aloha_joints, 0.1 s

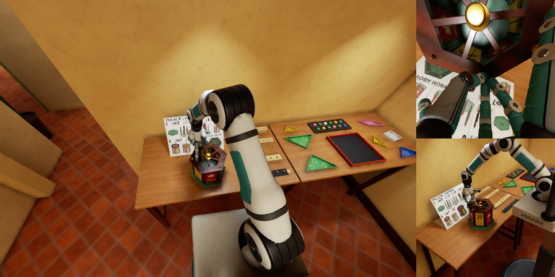R joints -16 44 92 0 43 -48, 620 163 1046, 1 0 -100, 44 90 0, 4, tips 0 -10 147, 113 -36 129, 6 7 149, -7 8 148, -111 -36 131. Torso joints 874. Base. Camera 19 178 1816, 64 -8 -76, -13 -99 0
[-0.282, 0.775, 1.612, -0.001, 0.748, -0.837, 0.03, 0.000, -0.010, 0.147, 0.113, -0.036, 0.129, 0.006, 0.007, 0.149, -0.007, 0.008, 0.148, -0.111, -0.036, 0.131, 0.874, 0.000, 0.000, 0.000]

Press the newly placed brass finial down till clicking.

[-0.282, 0.791, 1.611, -0.001, 0.737, -0.838, 0.00, 0.000, -0.002, 0.143, 0.111, -0.036, 0.131, 0.002, 0.003, 0.144, -0.002, 0.003, 0.144, -0.111, -0.036, 0.131, 0.873, 0.000, 0.000, 0.000]
